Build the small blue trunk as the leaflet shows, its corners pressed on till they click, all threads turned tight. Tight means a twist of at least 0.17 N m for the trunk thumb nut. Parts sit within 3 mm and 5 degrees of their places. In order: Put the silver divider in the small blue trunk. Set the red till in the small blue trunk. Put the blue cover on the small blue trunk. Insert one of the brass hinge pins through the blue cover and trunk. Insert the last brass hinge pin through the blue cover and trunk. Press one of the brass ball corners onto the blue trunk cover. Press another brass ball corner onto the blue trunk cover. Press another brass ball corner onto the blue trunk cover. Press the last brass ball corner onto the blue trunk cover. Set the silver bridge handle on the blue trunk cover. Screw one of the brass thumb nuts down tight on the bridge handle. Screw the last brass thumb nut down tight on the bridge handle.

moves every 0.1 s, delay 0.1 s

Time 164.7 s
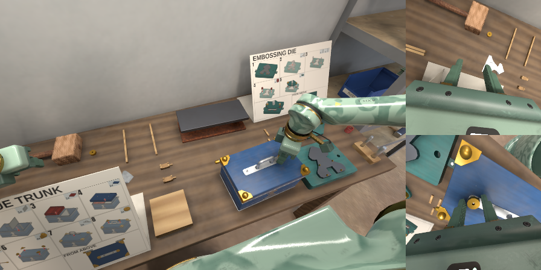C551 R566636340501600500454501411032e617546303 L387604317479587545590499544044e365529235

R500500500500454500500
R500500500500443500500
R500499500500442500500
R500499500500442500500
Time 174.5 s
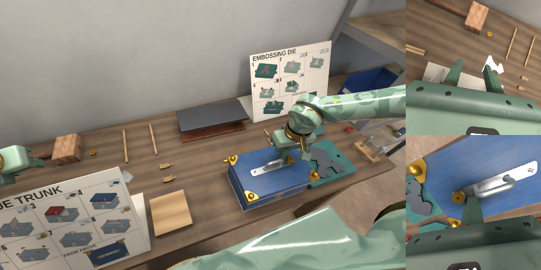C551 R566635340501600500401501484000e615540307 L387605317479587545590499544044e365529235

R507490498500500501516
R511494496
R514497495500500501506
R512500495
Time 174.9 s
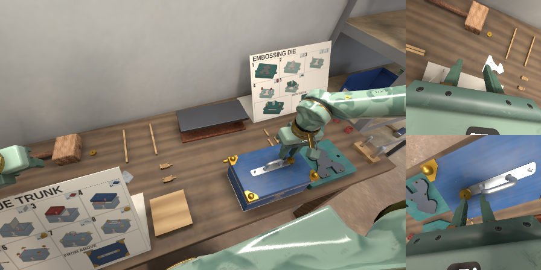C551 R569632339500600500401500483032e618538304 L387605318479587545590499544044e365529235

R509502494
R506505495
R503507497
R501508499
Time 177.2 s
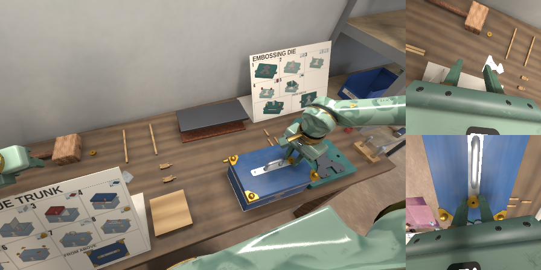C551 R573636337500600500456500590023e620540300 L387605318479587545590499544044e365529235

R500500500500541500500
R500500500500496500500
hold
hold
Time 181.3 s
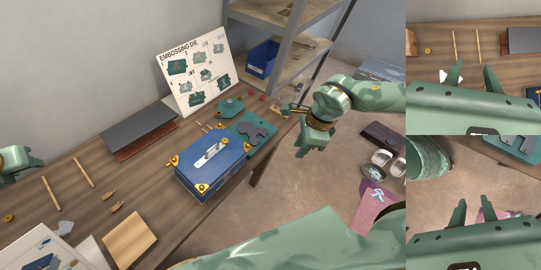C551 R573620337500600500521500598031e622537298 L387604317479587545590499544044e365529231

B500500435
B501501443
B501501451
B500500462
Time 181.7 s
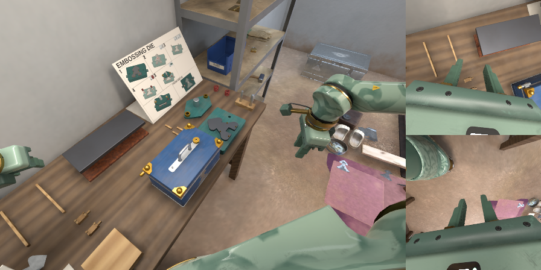C551 R573620337500600500521500598031e622537297 L386604317478587545590500544044e364529232

B500500474
B500500485
hold
hold
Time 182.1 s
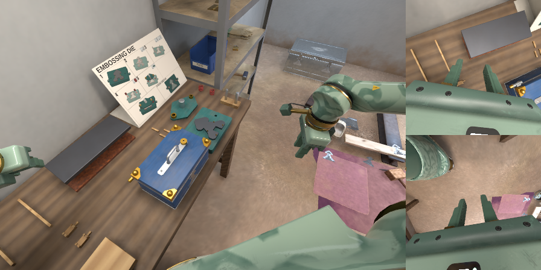C551 R573620337500600500521500598031e623537295 L387604317478587545590500544044e364529235

hold
hold
hold
L496503495499497500500
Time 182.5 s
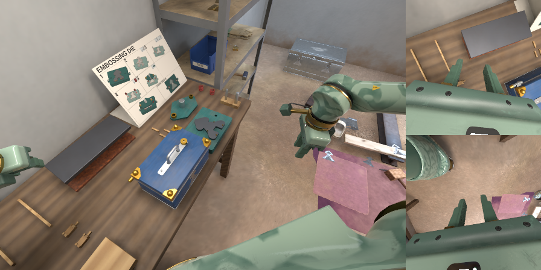C551 R573620337500600500521500598031e624537294 L387604317479587545590499544044e365529235

L490507489498492499500
L481513480497485498500
L472520472495478497500
L466525465494472495500
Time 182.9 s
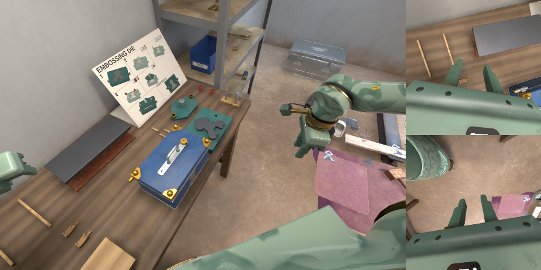C551 R573620337500600500521500598031e624537294 L380609311474589538581499558044e364530232

L464527460494469494500
L462528458495468494500e498507483
L462529458495467494500
L463528459496467493500
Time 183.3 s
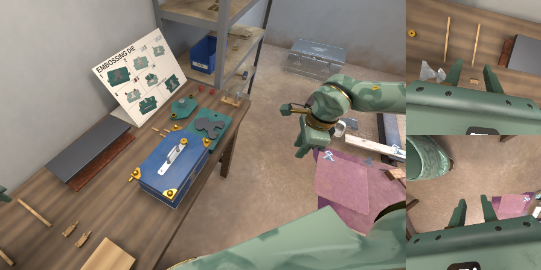C551 R573620337500600500521500598031e624537294 L364621295470594517547499589044e363534225

L464528460497468492500
L464528460498468492500
L465528461499468492500
L465528461501468492500
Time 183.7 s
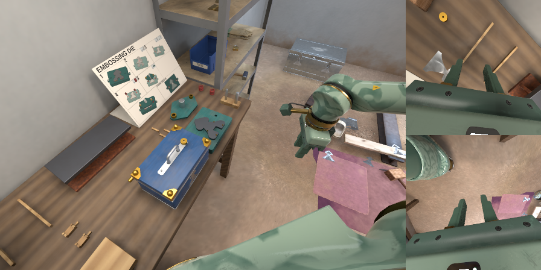C551 R573620337500600500521500598031e624537294 L348634277478598500499500600044e363539218

L465527462502469493500
L464527461502468493500
L465527463503468493500
L468525467504471494500
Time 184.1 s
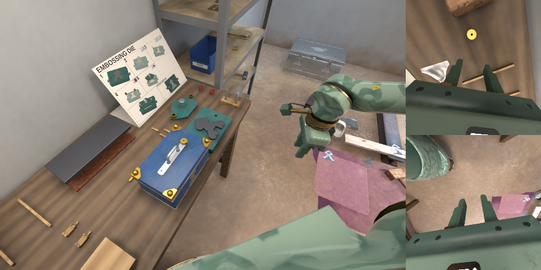C551 R573620337500600500521500598031e624537294 L333646261492600495452500588044e363543215

L472520472504475496500
L480514480503482498500
L488508488503489499500
L494504495
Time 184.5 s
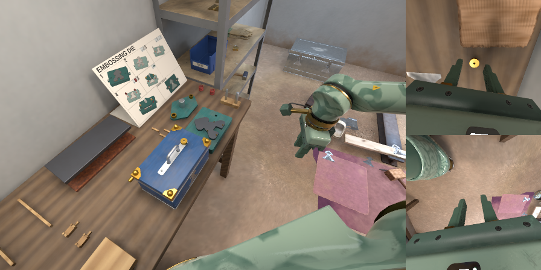C551 R573620337500600500521500598031e624537294 L322655251500600499427500568044e365550217

L498501498500499500500
hold
hold
L503504505500499500500
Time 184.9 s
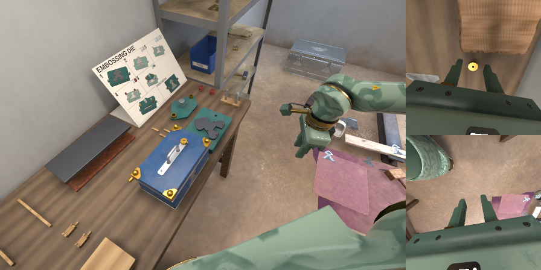C551 R573620337500600500521500598031e624537294 L321655250500600500425500566044e365552218

L506510509
L506515509500499500500
L504516506501499500500
L502514503
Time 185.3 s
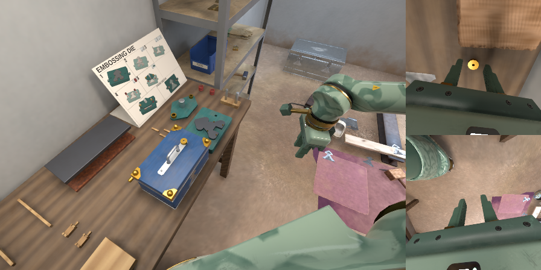C551 R573620337500600500521500598031e624537294 L323660253500600500424500565044e366555221

L501510500
hold
L500501500
hold
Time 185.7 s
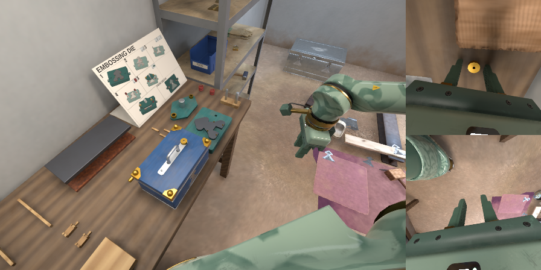C551 R573620337500600500521500598031e624537294 L324664253500600501424500564044e367559223

L500500500500500500460
L500500499500500500460
L500500500500500500464
L500499500
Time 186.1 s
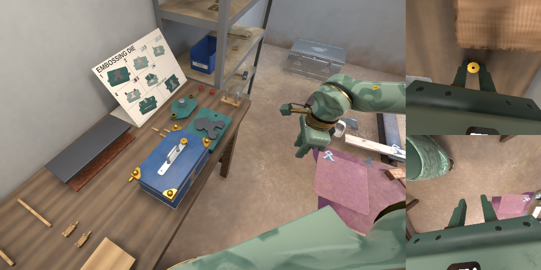C551 R573620337500600500521500598031e624537294 L323664253500600501424500564023e367559223

hold
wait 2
L501493500
L504484501
L512474506
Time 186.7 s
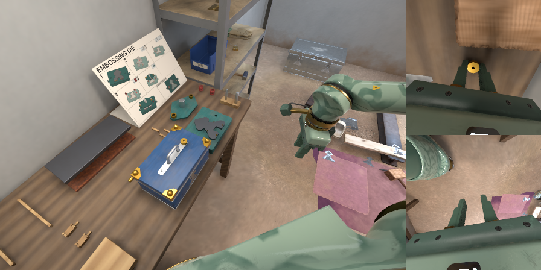C551 R573620337500600500521500598031e624537294 L324662253500600501424500565023e367558222

L522466512500501499500e492465483
L532460518e494466480
L538456521499501499500
L540454523499502499500
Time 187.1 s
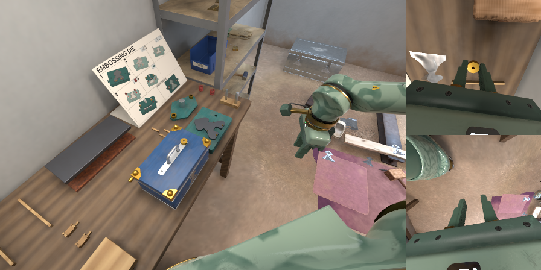C551 R573621337500600500521500598031e624537294 L334647259500600501424500565023e363545214

L541455523500502499500
L542458525500502499500
L543464525499502499500
L547475528499502500500
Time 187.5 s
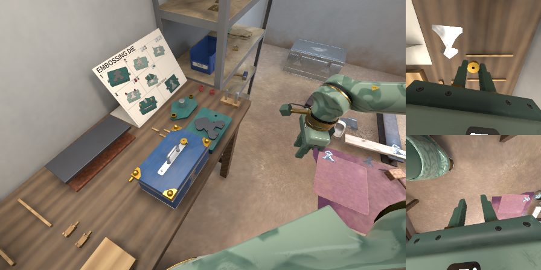C551 R573621337500600500521500598031e624537295 L352628269500600501426500568023e363538207

L553487531500502500500
L555495532500502499500
L556498532500502499500e499500539
L556499532500502499500e502501546
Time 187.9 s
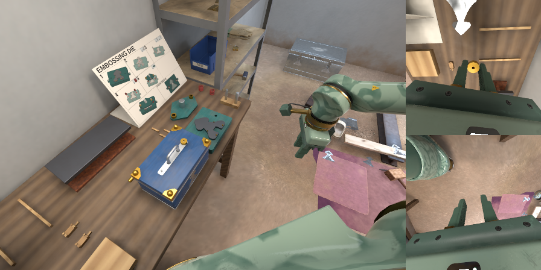C551 R573621337500600500521500598031e624537294 L375623282500600500428500570023e363538215

L556499532500502500500e505502548
L556500532500502500500e509503551
L556500531500502499500
L555500531500502499500
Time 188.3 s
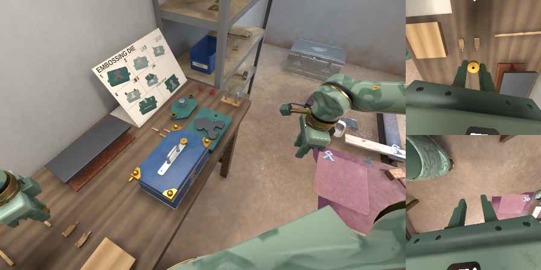C551 R573620337500600500521500598031e624537294 L399623296500600499430500572023e365538236

L556500532500502500500
L556500533500502500500
L556499533501502500500e533505550
L556499532501502500500e537504547
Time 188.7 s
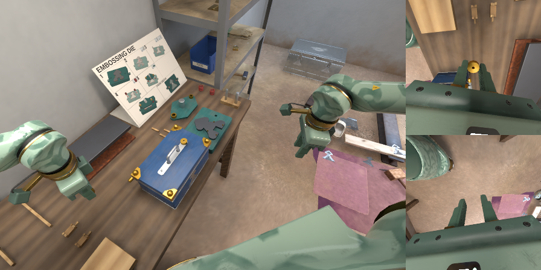C551 R573620337500600500521500598031e624537294 L424623310500600499432501574023e375542259

L555500532501503500500e540505543
L555500532
L555500532501502499500
L552502531501502499500
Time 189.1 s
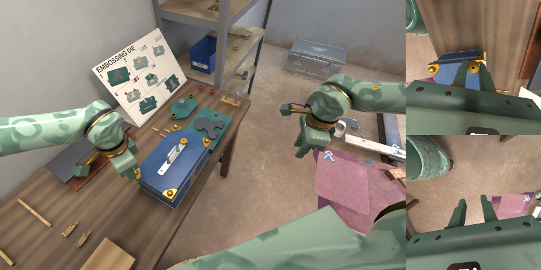C551 R573620337500600500521500598031e624537294 L449623323500600499435501576023e393544278

L547506528501502500500
L535510521
L521512513501501500500
L508508506
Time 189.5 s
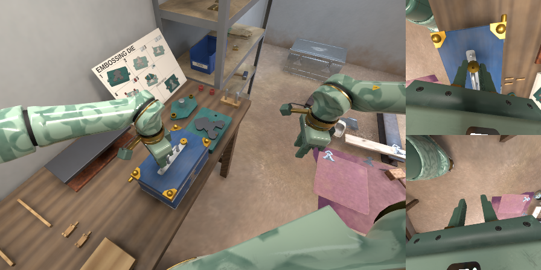C551 R573620337500600500521500598031e624537294 L467626333500600499437501577023e413548289

hold
L498500500
hold
hold
hold
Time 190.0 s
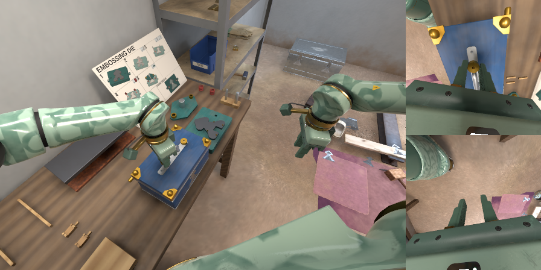C551 R573620337500600500521500598031e624537294 L468627334500600499437501578023e416550290

L497502495
L495504490500499500500
L494505488501498500500
L494506489
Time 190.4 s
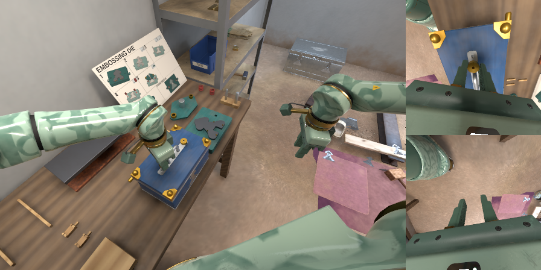C551 R573620337500600500521500598031e624537294 L467629332500600500436500577023e414550289

L496506493
L499506498
L500506500
L500506500
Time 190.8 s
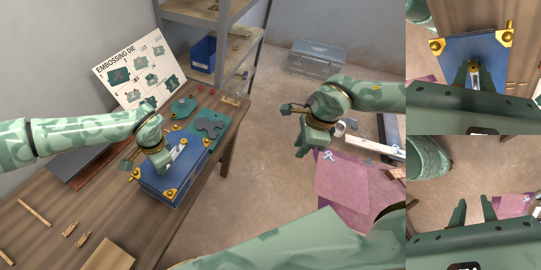C551 R573620337500600500521500598031e624537294 L466632330500600500436500576023e412552287

hold
hold
hold
L500501500500524500500
